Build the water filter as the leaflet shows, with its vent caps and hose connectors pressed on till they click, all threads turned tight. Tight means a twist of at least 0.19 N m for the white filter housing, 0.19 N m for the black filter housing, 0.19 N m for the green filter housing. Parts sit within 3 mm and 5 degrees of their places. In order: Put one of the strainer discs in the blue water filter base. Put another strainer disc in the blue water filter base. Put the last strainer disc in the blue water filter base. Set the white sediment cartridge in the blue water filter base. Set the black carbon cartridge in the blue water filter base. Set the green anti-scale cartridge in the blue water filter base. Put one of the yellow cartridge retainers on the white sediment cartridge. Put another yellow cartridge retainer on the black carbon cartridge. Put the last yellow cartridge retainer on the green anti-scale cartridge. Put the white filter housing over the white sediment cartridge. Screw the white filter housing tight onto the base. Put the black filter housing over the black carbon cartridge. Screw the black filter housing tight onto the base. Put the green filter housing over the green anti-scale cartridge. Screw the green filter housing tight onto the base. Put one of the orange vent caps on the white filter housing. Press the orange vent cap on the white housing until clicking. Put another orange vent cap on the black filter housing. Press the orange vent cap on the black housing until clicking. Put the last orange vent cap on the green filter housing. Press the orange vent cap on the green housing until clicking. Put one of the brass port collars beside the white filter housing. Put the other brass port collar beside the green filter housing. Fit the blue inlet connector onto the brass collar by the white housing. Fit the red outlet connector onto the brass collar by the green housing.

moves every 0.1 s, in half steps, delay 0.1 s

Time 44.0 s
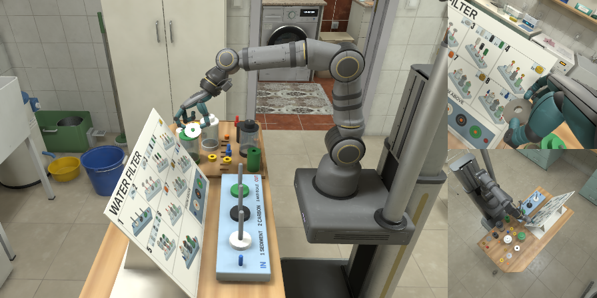C533 R479621457502594466400500495025t514514591i513565592m505538553e581575469

R541508352498494499500
R547512354496494498500
R555514356496494500500
R561518361
R569520364497494501500
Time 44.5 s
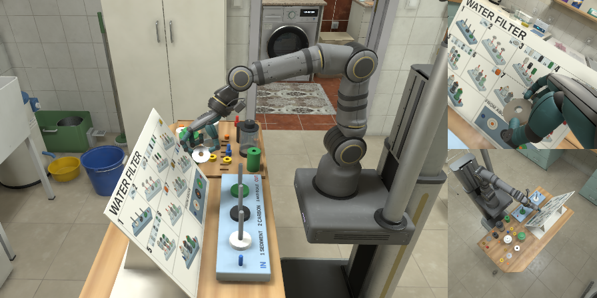C533 R487623429503593464400500491025t514514591i513565592m505538553e587574467

R575524369
R581528374
R584532382498496499500
R580536396t499510497
R572538414
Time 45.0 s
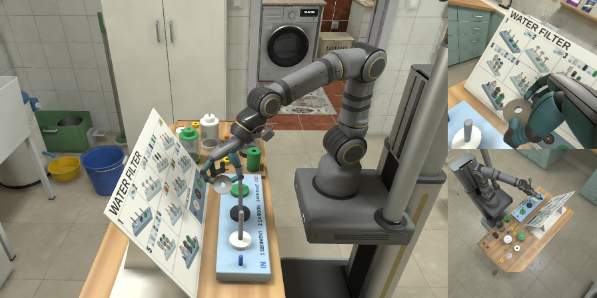C533 R501628404504593464401500489025t514514591i513565592m505538553e592574465

R555538437
R538534460
R521524479
R510514492t500507498i501492498
Rt500504499i501495499
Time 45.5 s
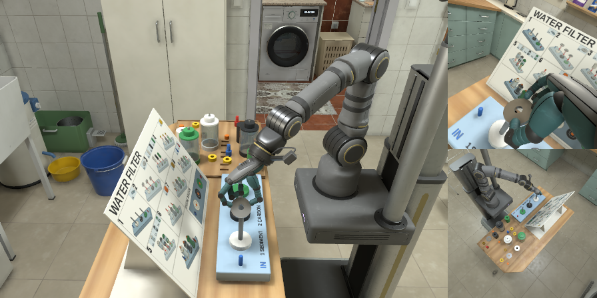C533 R511635394504593463401500488025t513514591i513565592m505538553e594574464

hold
hold
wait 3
R497498503
hold
hold
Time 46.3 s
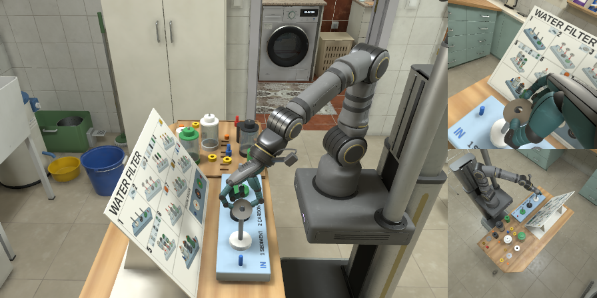C533 R511635394504593463401500488025t513514591i514565592m505538553e594574464

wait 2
R497494501496500500500
R497488501489500499500
R497490501481502498500
R498494504473502496500
R499500506467504496500
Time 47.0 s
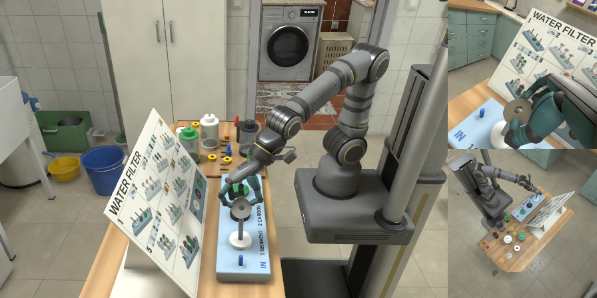C533 R511634393505591458401500488025t513514591i514565592m505538553e595574465

R498502508462504496500
R498504508460504495500
R497504507460504495500
R498502505464504497500
R498502505470504497500
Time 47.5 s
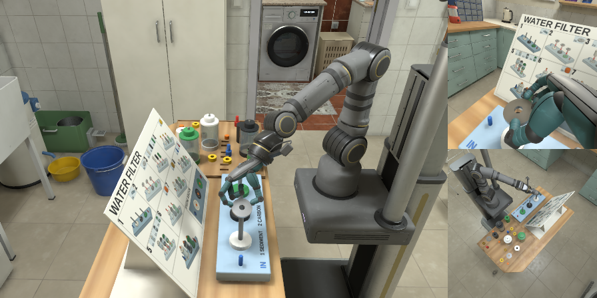C533 R511634393506580440401500490025t513514591i514565592m505538553e596574468

R498502505478504499500
hold
R498500504492502498500
R499500502
hold
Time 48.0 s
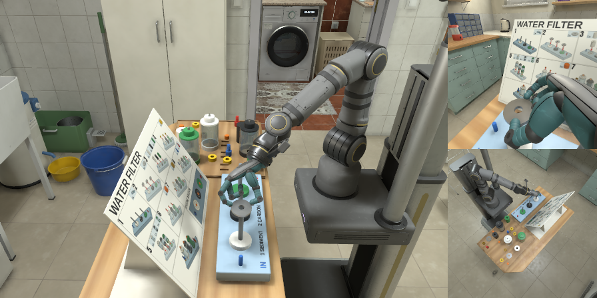C533 R510634394505570429400499492025t513514591i514565592m505538553e595574470

hold
hold
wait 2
R499502502
R499504502
R499506502
